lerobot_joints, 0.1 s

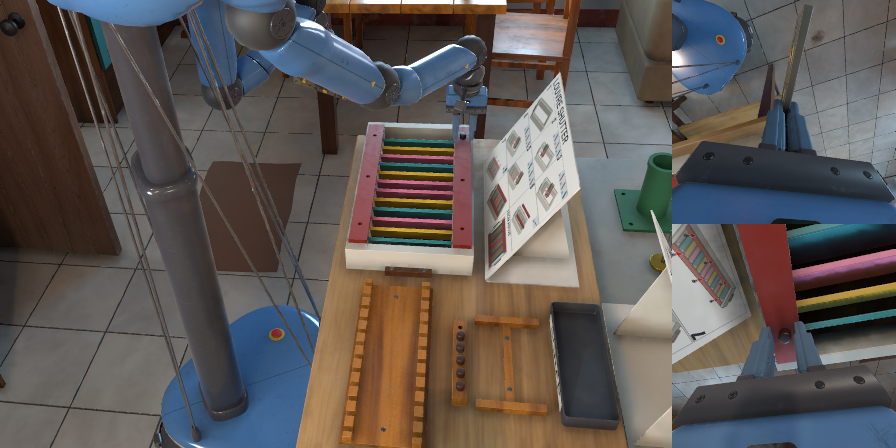R joints -24 40 46 0 -87 -37, 609 17 85, 0 0 -100, -88 48 0, 28. L joints 23 -8 126 0 -114 -80, 351 331 145, 6 2 -100, 84 54 6, 7. Torso joints 802. Base. Camera -170 -1277 1118, 24 71 -66, 93 -36 -6
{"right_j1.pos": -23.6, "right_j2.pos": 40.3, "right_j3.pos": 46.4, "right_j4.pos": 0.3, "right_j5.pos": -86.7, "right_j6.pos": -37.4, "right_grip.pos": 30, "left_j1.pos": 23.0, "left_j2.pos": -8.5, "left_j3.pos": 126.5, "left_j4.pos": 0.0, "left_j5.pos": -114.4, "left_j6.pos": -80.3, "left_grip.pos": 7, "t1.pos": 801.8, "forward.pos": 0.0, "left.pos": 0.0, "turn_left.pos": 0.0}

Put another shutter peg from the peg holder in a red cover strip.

{"right_j1.pos": -23.6, "right_j2.pos": 39.9, "right_j3.pos": 48.6, "right_j4.pos": 0.3, "right_j5.pos": -88.5, "right_j6.pos": -37.5, "right_grip.pos": 30, "left_j1.pos": 23.0, "left_j2.pos": -8.5, "left_j3.pos": 126.5, "left_j4.pos": 0.0, "left_j5.pos": -114.4, "left_j6.pos": -80.3, "left_grip.pos": 0, "t1.pos": 801.8, "forward.pos": 0.1, "left.pos": 0.0, "turn_left.pos": 0.0}
